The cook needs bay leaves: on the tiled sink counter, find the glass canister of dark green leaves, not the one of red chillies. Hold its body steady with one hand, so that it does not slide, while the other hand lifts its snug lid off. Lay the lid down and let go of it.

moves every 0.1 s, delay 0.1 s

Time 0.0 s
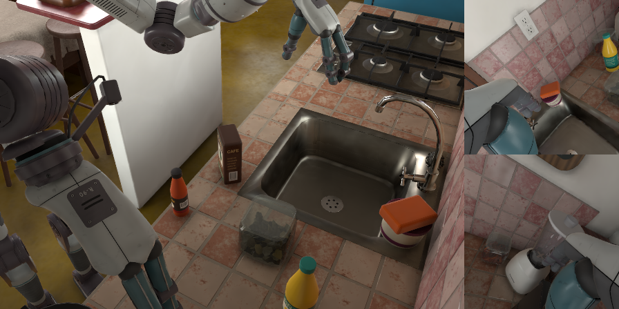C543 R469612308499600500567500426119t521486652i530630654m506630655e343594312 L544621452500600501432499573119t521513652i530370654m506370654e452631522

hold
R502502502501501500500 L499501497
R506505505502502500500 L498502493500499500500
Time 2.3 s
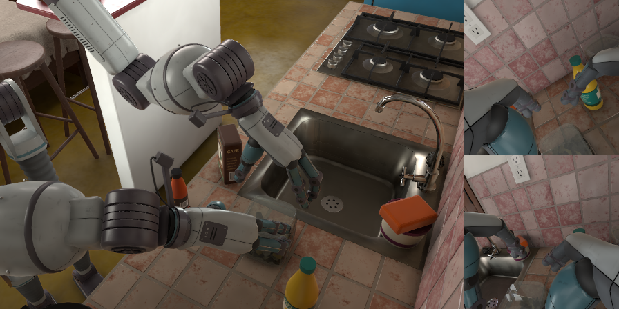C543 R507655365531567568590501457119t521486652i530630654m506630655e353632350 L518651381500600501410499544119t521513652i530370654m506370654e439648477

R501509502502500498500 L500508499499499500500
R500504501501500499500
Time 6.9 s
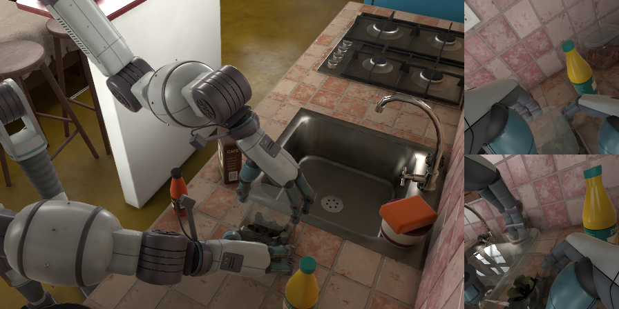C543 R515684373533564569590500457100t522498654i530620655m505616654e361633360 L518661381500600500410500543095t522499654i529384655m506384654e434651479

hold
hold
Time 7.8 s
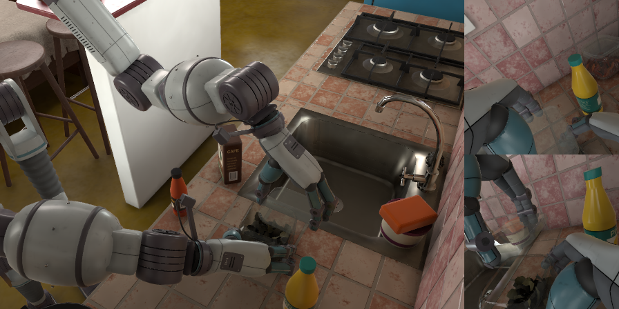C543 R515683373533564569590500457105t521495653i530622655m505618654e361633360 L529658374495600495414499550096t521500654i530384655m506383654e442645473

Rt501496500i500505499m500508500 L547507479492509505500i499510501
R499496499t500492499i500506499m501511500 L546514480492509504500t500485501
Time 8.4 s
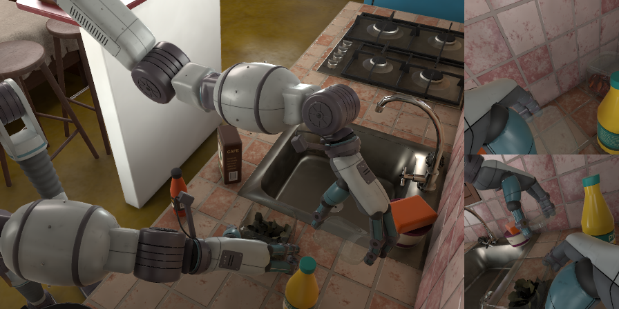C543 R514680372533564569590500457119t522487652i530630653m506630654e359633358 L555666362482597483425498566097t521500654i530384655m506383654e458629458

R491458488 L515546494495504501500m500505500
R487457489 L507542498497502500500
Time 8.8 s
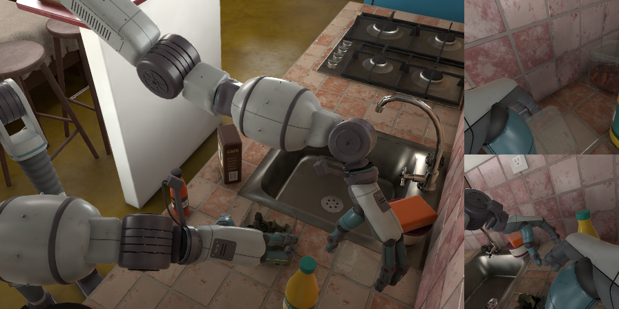C543 R511664367533564569590500457119t522486652i530630653m506630654e354631350 L562684359476595478429499571097t521500654i530384655m506383654e463621451

R479471500e480500484 L500515500
R481484504e483503491 L500510500
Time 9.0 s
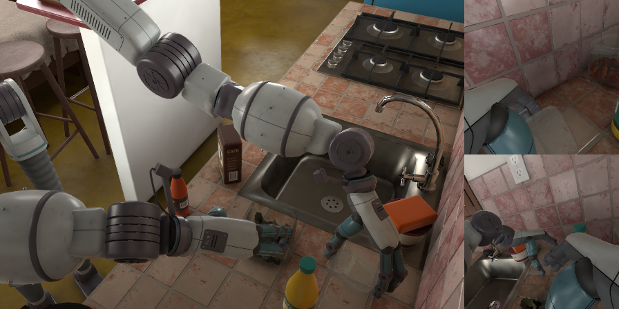C543 R507656365534565569590499456119t522486652i530630653m506630654e351630346 L562688359476594477430500571097t522500654i530384655m506383654e464620449

R488490504 L500505501
R494496502
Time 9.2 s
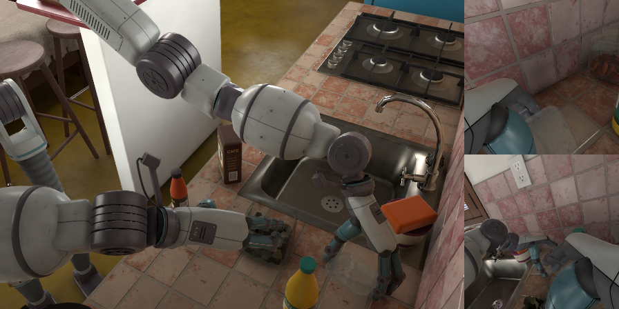C543 R503652366533565569590500456119t522486652i530630653m506630654e347631344 L562690359477594477430500571097t522501654i530384655m506384654e464620449

hold
R500501500 L500502500
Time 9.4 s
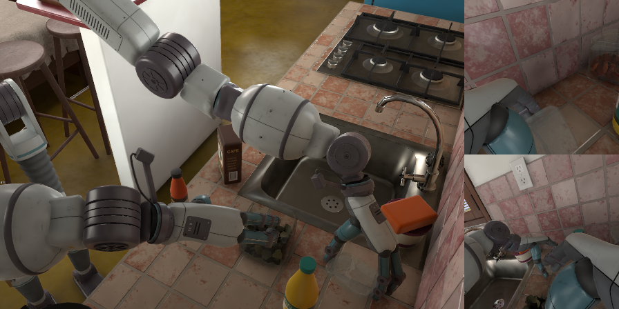C543 R501651367533564569590500457119t522486652i530630653m506630654e345631343 L562690359477594477430500571097t522500654i530384655m506383654e463620449

hold
hold
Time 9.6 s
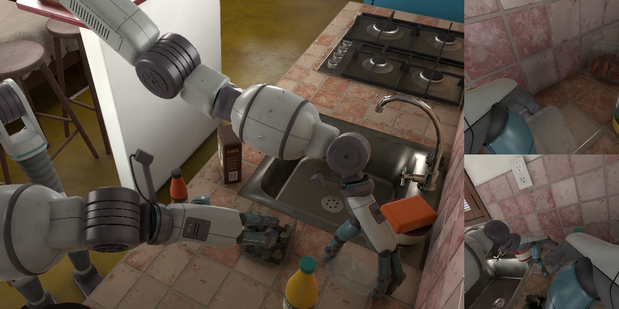C543 R501651367533564569590500457119t522486652i530630653m506630654e345632343 L562691359477595476430501571097t522500654i530384655m506383654e463620449

hold
hold
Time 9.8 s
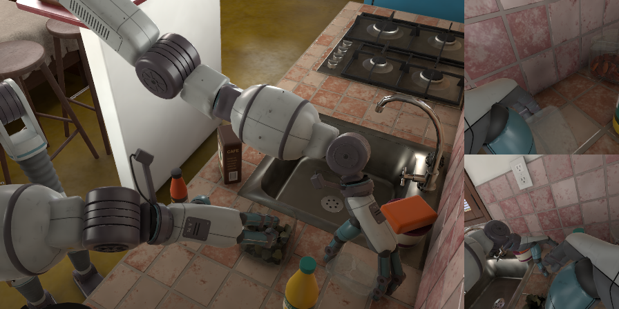C543 R501651367533564569590500457119t522486652i530630653m506630654e345632343 L562691359477595476430501571097t522500654i530384655m506383654e463620449

R501500499
hold
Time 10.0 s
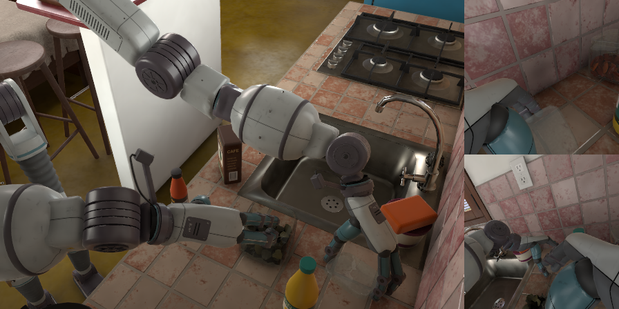C543 R501651367533564569590500457119t522486652i530630653m506630654e345632343 L562691359477595476430501571097t522500654i530384655m506383654e463620449

hold
R501500500
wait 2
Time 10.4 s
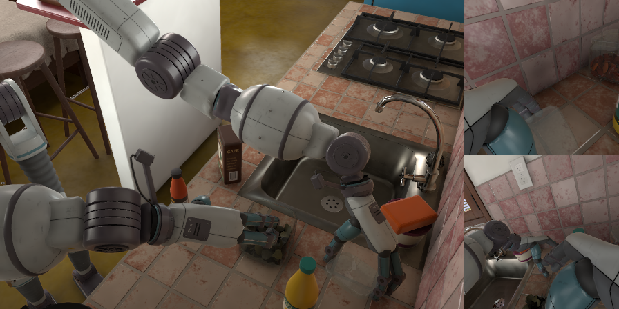C543 R501651367533564569590500457119t522486652i530630653m506630654e345631343 L562691359477595476430501571097t522501654i530384655m506383654e463620449

Lt500493500i500504500m500503500
L500501500t500499500i500500501m500500501
Lt500501500i500499500m500499500
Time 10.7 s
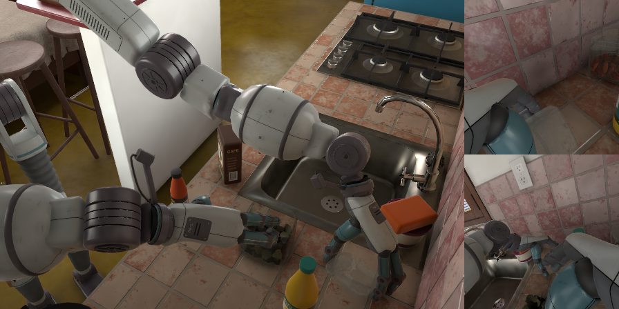C543 R501651367533564569590500457119t522486652i530630653m506630654e346631343 L562691359477595476430501571097t522501653i530384655m506383654e463620449

Li500499500
Lt500500501i500499500m500498500
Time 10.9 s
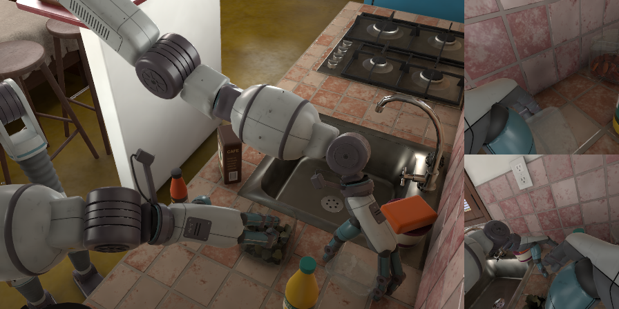C543 R501651367533564569590500457119t522486652i530630653m506630654e346631343 L562691359477595477430501571100t521503653i530383655m506383654e463620449

L500500500t500500501i500498500m500498500
L500497500t500504500i500495500m500493500
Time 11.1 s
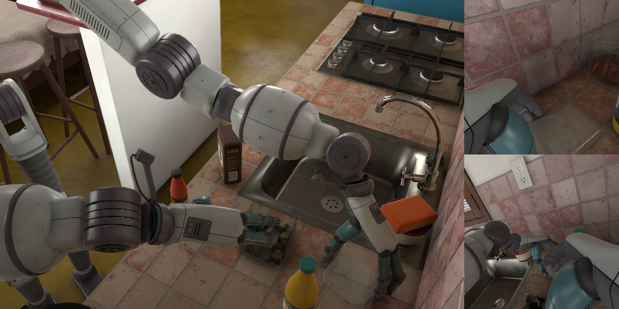C543 R501651367533564569590500457119t522486652i530630653m506630654e346631343 L562691359477595477430501571100t521503654i530382655m506383654e463620449

L500492500t500508499i500495500m500487500
L500483500t500509498i500493499m499487500
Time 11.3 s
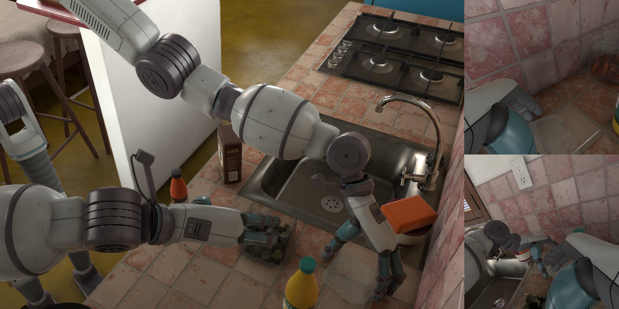C543 R501651367533564569590500457119t522486652i530630653m506630654e346631343 L562690359477595477430500571107t521506654i530378655m506378654e463620449

L500474500i500493498m500494500
L500464500t500503499i500495499m500499500
